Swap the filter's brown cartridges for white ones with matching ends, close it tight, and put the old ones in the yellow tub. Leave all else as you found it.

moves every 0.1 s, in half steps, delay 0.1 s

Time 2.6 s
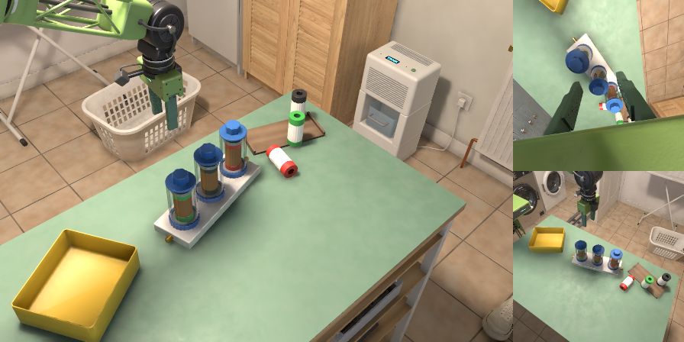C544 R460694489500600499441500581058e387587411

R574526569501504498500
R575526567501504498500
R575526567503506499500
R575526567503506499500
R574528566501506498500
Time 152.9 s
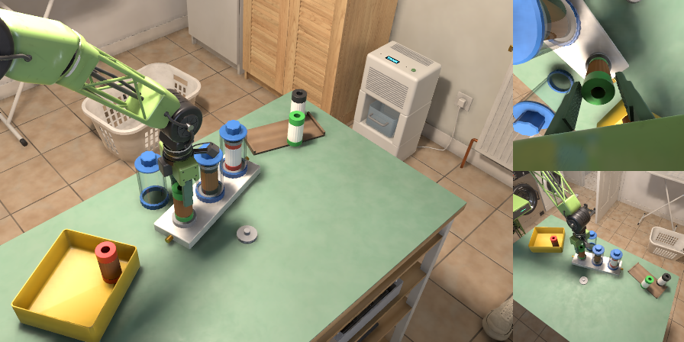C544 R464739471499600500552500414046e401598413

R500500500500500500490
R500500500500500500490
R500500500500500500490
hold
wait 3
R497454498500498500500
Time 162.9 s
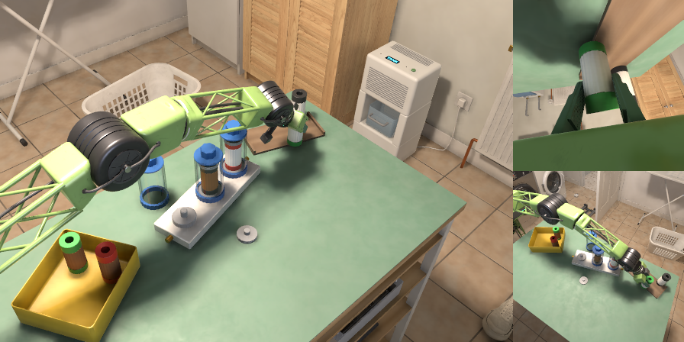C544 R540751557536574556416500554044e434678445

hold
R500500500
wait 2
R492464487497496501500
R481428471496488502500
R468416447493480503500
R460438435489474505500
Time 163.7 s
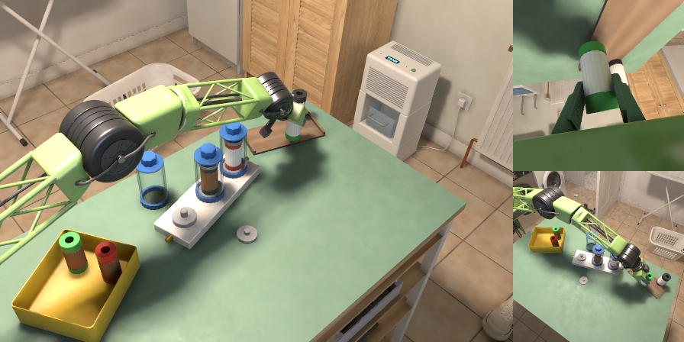C544 R536739551531576557412501547044e433663440

R454442428489472505500
R452438425489470505500
R452442425491470506500
R453442426491470506500
R452440427492470504500
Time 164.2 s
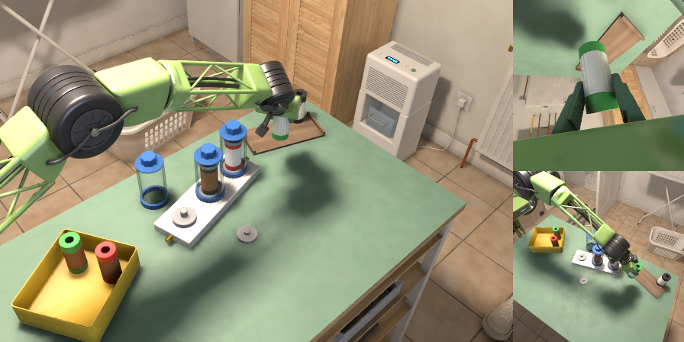C544 R523723531513582556402501521044e429637426

R453440426494468506500
R453440426494468506500
R453440426496470507500
R451438426497470505500
R449440425497468505500
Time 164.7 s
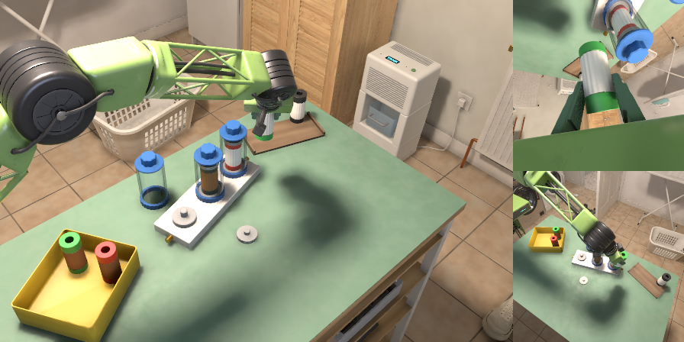C544 R510706511494584554400498493044e424618412

R445444425498466506500
R443450423500466507500
R433458427500466507500
R425466428500464507500
R416480432502464508500
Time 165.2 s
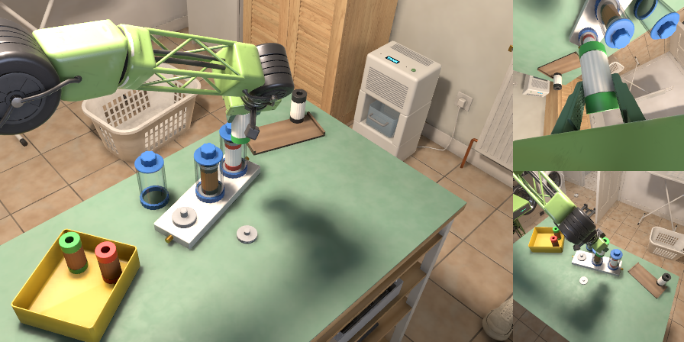C544 R493693490474583549408493462044e418603399

R410496437503464509500
R405514448503466509500
R406532457504468508500
R415552462506468506500
R428568467508468506500
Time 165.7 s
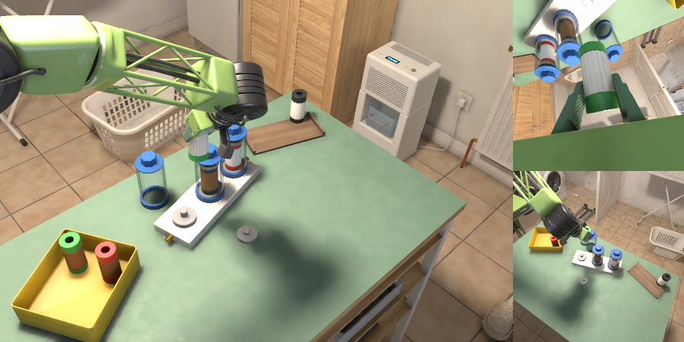C544 R468699476455578543424491436044e411595394

R450584478509470504500
R472596488509472501500
R487602494510474499500
R495602497511478498500
R498590499507486497500
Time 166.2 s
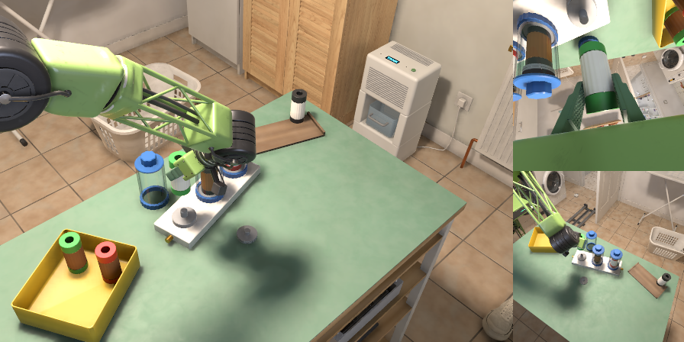C544 R461724473444574537443498418044e420606400

R498572499504492498500
R498540499
hold
R500500500
hold
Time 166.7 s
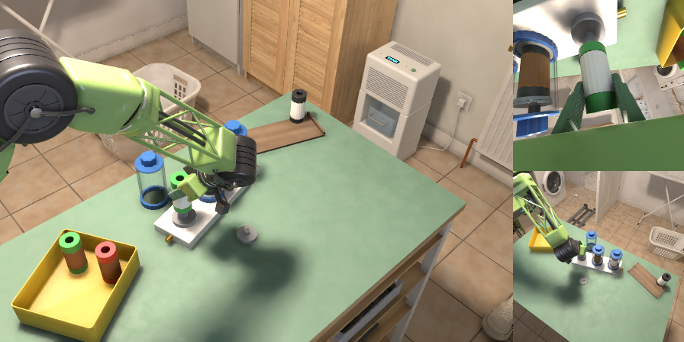C544 R460734473443574537446500416044e424611403

hold
hold
R501510498499500502500
R503522499
R503526499
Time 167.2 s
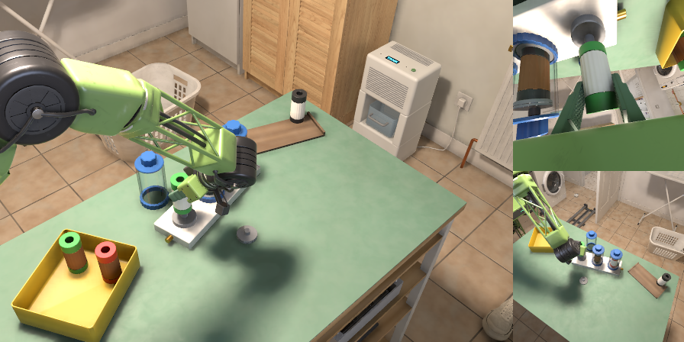C544 R461737473443574536446499416044e425613404

R500522500
R500522500
R500522500
R500512500
R500502500
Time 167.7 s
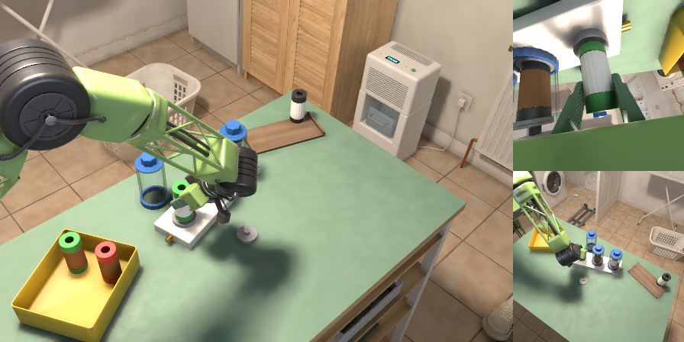C544 R461742473443574536446499416044e427615405

hold
hold
R500500500500500500518
hold
hold
hold
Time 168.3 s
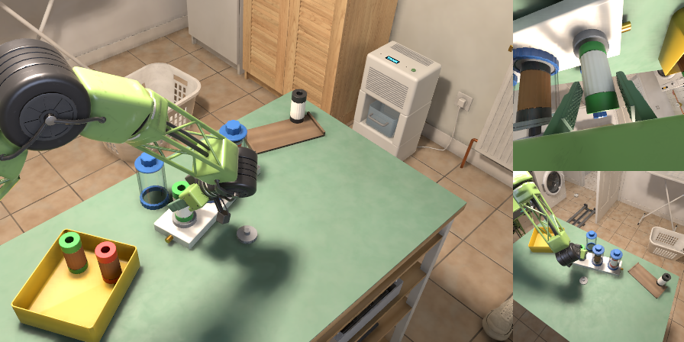C544 R461742473443574536446499416062e427615405

hold
hold
R500468500
R500436500
R498422499
R500428500
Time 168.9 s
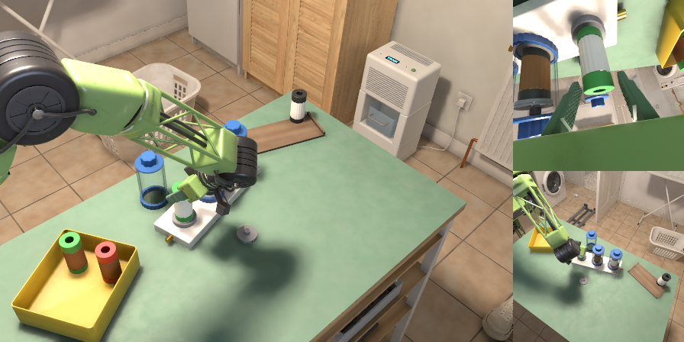C544 R461729473443574536446499416062e423609402

R500426500
R500428500
R500458500
R500488500
hold
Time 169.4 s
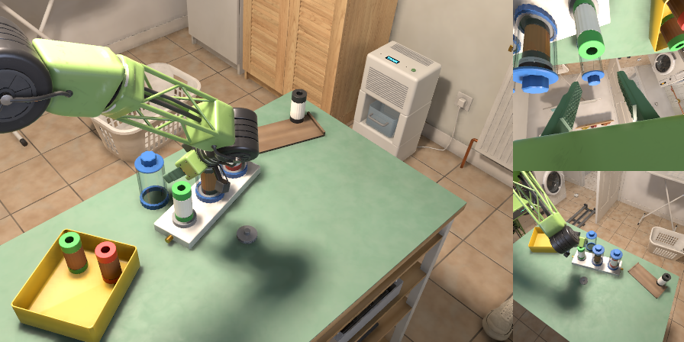C544 R461717473443574536446499416062e418603399

hold
B500501500
B500507498
B500518494
B500532489
B500543485
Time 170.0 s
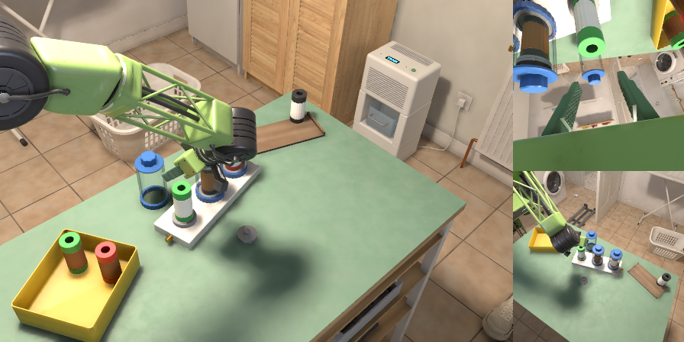C544 R459717475444574537444499417062e415603402

B499551483
B498555481
B498557480
B497555481
B496549484
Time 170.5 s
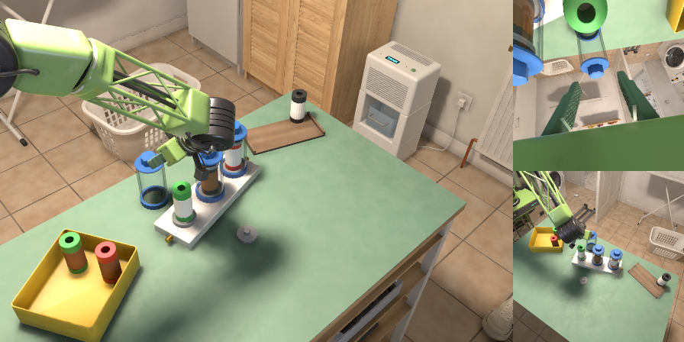C544 R449717486446574541438499421062e400603416

B496540487
B497529490
B499516494
hold
hold
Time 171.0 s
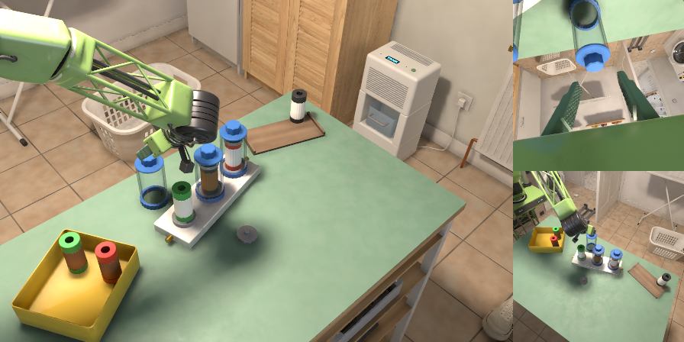C544 R444717490448574543436499423062e392603422

hold
R499500502
hold
hold
R542504483498490486472
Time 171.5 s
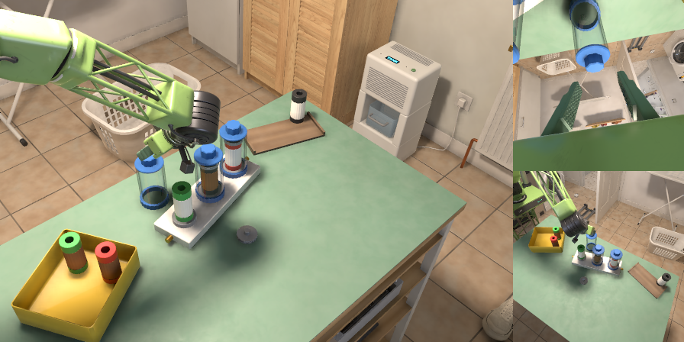C544 R444717490448574543436499423062e393603422

R585508465495480470500
R600510457495478466500
R599508458493476465500
R599508458492476467500
R599508458489474468500
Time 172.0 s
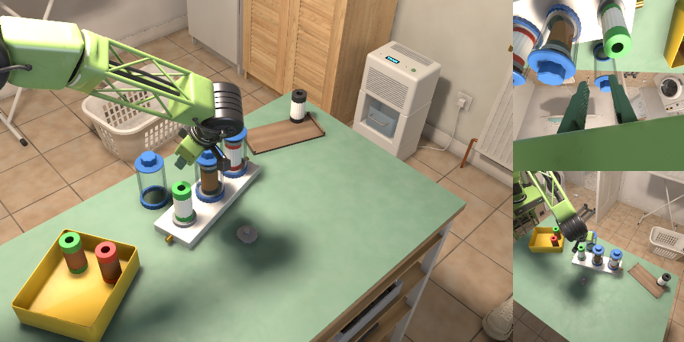C544 R472720478466590527458511410034e399608420

R600508457489474468500
R602512457488474470500
R599524458486470470500
R591540461486466470500
R569564470487464473500
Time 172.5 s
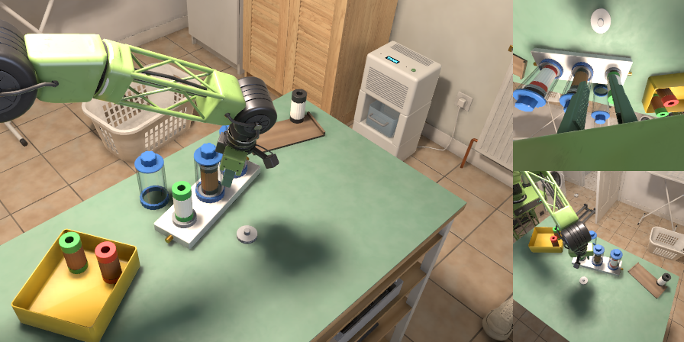C544 R496725468485598511485509402034e407618420

R547584479489464477500
R526596488491466482500
R512600495492470485500
R504600497493476487500
R501592498495480493500
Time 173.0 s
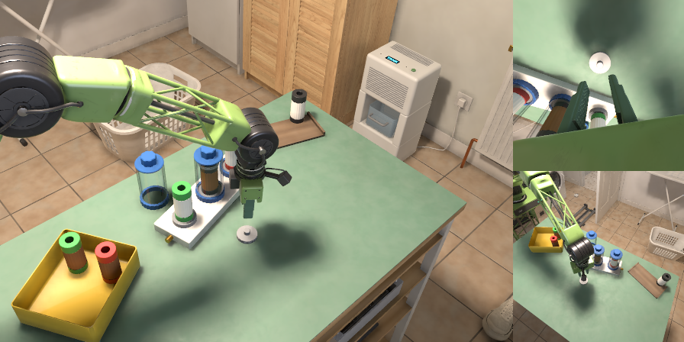C544 R503750465498600501516501401034e413628425

R502558496497488496500
R501518498
R498498499
hold
hold
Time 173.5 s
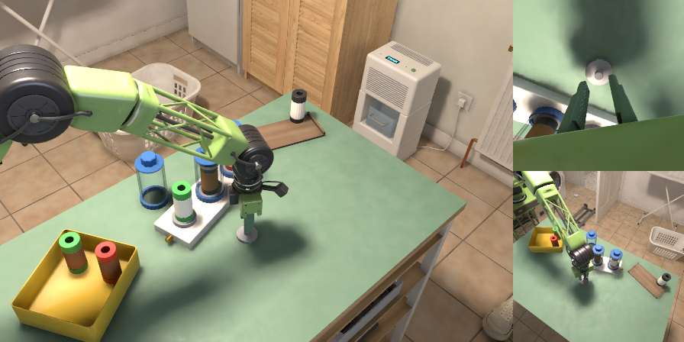C544 R503758465500600500521500402034e414631426

hold
hold
R500500500
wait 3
R501532498
R502560496500500500466
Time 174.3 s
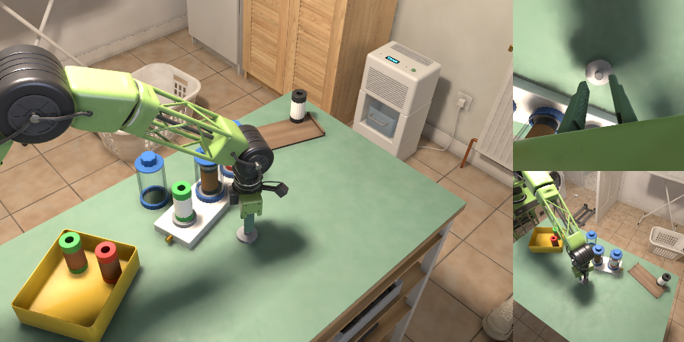C544 R503758465500600500521500402034e415632426

R502548496
R501512498
hold
hold
hold
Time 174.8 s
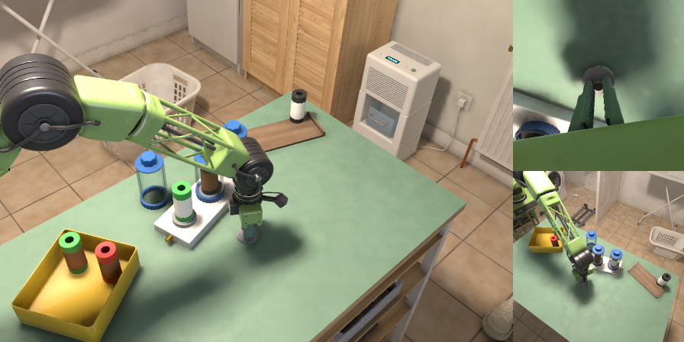C544 R503766464500600500521500402015e417636427

hold
hold
R499456502
R499410502500498500500
R496386500
R495394502500498500500
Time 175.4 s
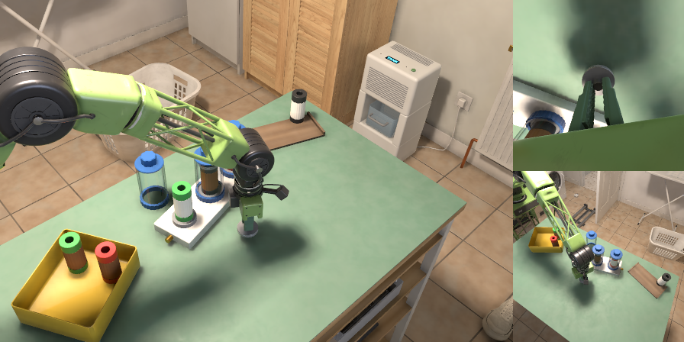C544 R503750464500600500522500402015e412627425

R478402504
R456408507500496500500
R431430512499494502500
R411450516499494502500
R402466518499494502500
